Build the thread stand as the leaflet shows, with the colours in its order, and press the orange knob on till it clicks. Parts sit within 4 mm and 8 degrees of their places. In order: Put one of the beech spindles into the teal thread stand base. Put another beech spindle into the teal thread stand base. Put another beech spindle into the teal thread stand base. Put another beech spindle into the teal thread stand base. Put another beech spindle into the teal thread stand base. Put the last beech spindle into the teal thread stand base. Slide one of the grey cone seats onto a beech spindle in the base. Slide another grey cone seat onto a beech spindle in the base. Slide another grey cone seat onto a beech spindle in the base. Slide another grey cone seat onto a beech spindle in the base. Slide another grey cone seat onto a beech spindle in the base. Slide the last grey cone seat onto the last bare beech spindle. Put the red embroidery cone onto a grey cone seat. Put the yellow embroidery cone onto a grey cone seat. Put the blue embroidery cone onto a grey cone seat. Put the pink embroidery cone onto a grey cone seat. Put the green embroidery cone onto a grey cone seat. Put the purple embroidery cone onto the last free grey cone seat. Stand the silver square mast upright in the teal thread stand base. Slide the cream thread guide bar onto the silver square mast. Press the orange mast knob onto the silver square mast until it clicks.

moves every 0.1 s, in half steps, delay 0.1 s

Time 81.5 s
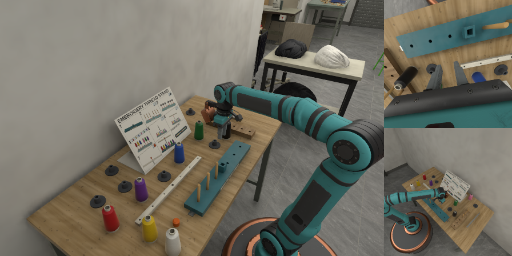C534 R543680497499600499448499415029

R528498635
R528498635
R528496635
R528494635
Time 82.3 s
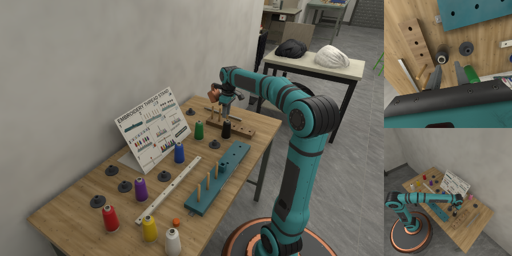C534 R552679544500600500448500414032

R527494617
R523500603
R518508580
R513514555
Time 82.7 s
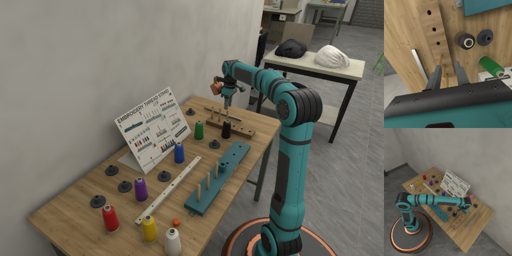C534 R556679564500600500448500414032

R506516529
R503512510
R500506500
R501500497
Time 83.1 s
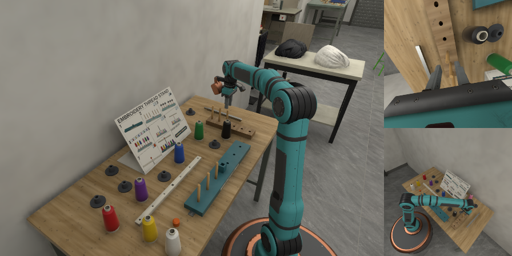C534 R558682570500600500448500415032

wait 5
R501496495
hold
hold
hold
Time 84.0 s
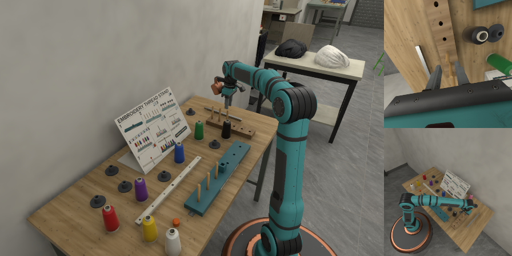C534 R558682570500600500448501414032

hold
R502512499
R503526501
R503548501499500503500
R502556499
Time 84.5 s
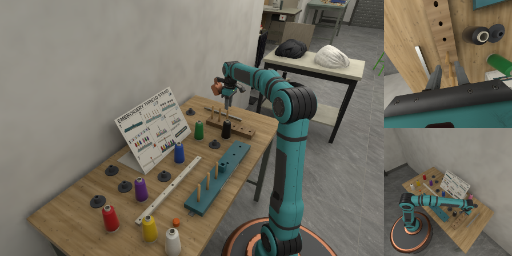C534 R558684570500600500448500414032

R501550497
R501534497
R502516499
hold
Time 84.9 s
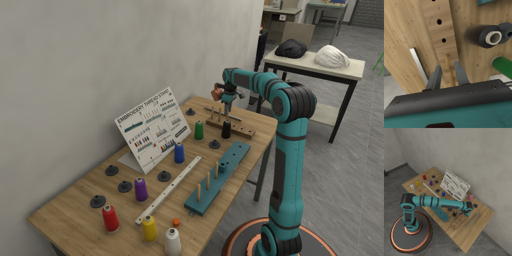C534 R558693570499600500448500414032

hold
R501496497500500500468
hold
hold
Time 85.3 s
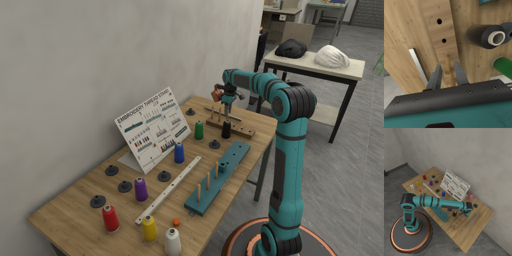C534 R558694570499600500448500414019

R501498497
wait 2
R501484497
R501472497
R501454497
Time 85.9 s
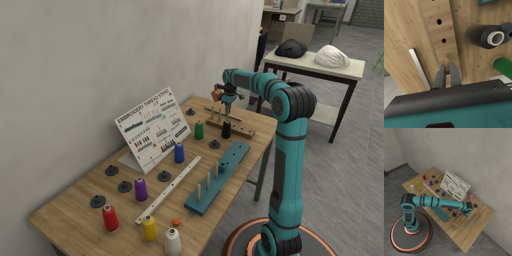C534 R558693570499600500448499414011

R502444492
R508438474
R516440450
R527444418
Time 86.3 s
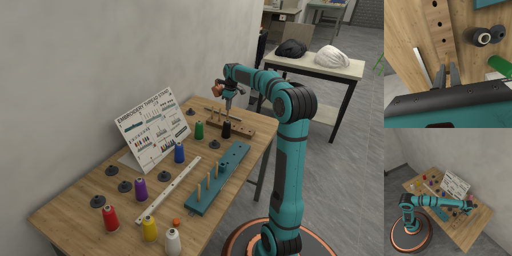C534 R558684568499600500448499414011

R533450396
R536456382
R536462375
R534468374
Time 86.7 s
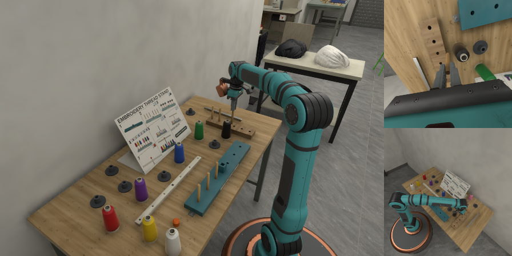C534 R564676551499600500448500414011

R527474371
R514482370
R503490367
R490498368
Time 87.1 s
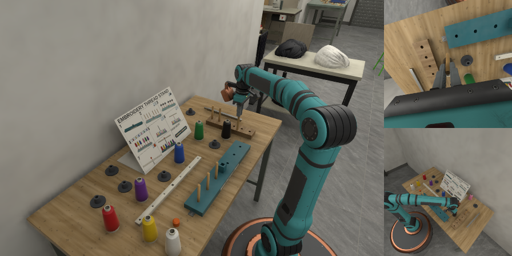C534 R568672529499600500448500414011

R478506371
R464516375
R455526380
R448532384
